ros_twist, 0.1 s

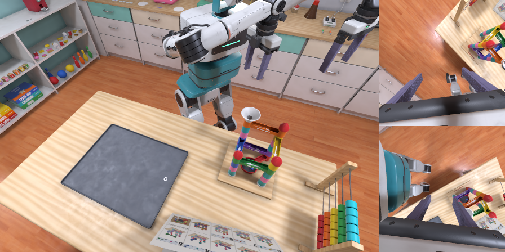R 329 -13 394, 0 0 -100, 100 -3 0, 70. L 496 245 439, 0 0 -100, 0 -100 0, 128. Base. Camera 796 -585 899, -54 30 -78, 50 87 -2

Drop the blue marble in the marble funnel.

finished: true
